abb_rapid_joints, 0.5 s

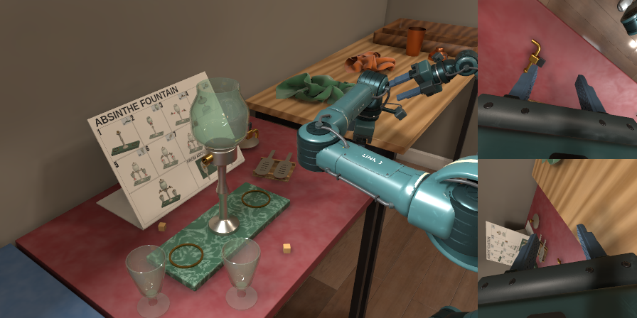R joints 63 73 -53 105 -97 45 59, 573 -319 192, 75 38 -54, -15 -69 -70, 62. L joints 90 8 -83 83 -95 94 -68, 474 -38 109, 9 -2 -100, -60 80 -7, 62. Torso joints 305. Base. Camera -163 837 709, 69 -51 -51, -60 -80 -1
T_ROB_R: MoveAbsJ [62.8,73.0,-53.1,104.6,-97.0,44.9,59.2], vmax, fine, tool0;
T_ROB_R: g_MoveTo 61.8;
T_ROB_L: MoveAbsJ [89.9,7.5,-83.4,82.6,-95.3,93.8,-68.4], vmax, fine, tool0;
T_ROB_L: g_MoveTo 62.5;
Set_torso [305.3];
Set_base [0.0,0.0,0.0];

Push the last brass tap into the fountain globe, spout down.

T_ROB_R: MoveAbsJ [62.7,73.0,-53.1,104.6,-96.9,44.8,59.1], vmax, fine, tool0;
T_ROB_L: MoveAbsJ [90.6,-0.6,-93.5,77.3,-108.2,88.2,-85.0], vmax, fine, tool0;
Set_base [0.0,0.1,0.0];
